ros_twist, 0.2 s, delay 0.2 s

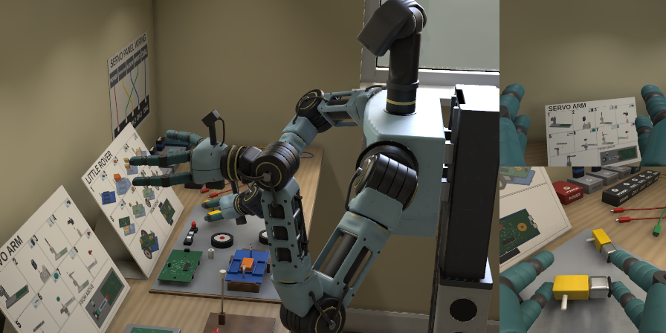R 527 -346 54, 64 -63 -43, -71 -71 -1, 55, tips 19 -36 131, 19 36 131, -19 37 131, -19 -38 131. L 470 372 486, 98 -19 -7, -19 -98 3, 112, tips 19 66 131, 19 -66 131, -19 -66 131, -19 66 131. Base. Camera 82 1598 980, 17 -91 -37, -98 -18 0

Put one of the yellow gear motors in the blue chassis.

right_twist: {linear: {x: -0.018, y: 0.004, z: 0.001}, angular: {x: 0.30, y: 0.13, z: -1.12}}
right_gripper: {position: 0.055}
right_thumb: {thumb_x: 0.000, thumb_y: 0.000, thumb_z: 0.000}
right_index: {index_x: 0.000, index_y: 0.000, index_z: 0.000}
right_middle: {middle_x: 0.000, middle_y: 0.000, middle_z: 0.000}
right_ring: {ring_x: 0.000, ring_y: 0.005, ring_z: 0.000}
left_twist: {linear: {x: 0.002, y: 0.001, z: -0.001}, angular: {x: 0.00, y: 0.00, z: 0.00}}
left_gripper: {position: 0.112}
left_thumb: {thumb_x: 0.000, thumb_y: 0.000, thumb_z: 0.000}
left_index: {index_x: 0.000, index_y: 0.000, index_z: 0.000}
left_middle: {middle_x: 0.000, middle_y: 0.000, middle_z: 0.000}
left_ring: {ring_x: 0.000, ring_y: 0.000, ring_z: 0.000}
cmd_vel: {linear: {x: 0.000, y: 0.000}, angular: {z: 0.00}}
